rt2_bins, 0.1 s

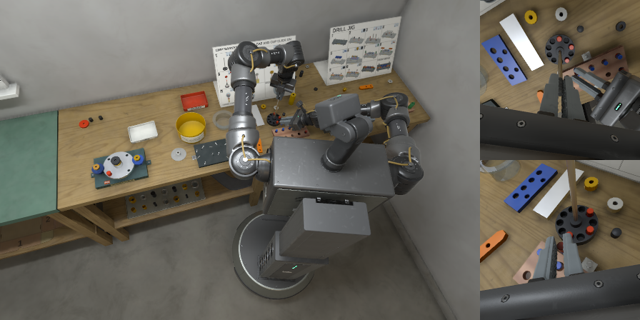R 528 64 73, 32 70 -64, 91 -42 0, 10. L 579 103 196, 0 0 -100, -33 -95 0, 7. Base. Camera -361 281 1244, 48 -1 -88, 7 -100 4

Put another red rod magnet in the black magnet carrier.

0 132 137 128 128 128 128 235 128 128 128 128 128 128 255 128 128 128
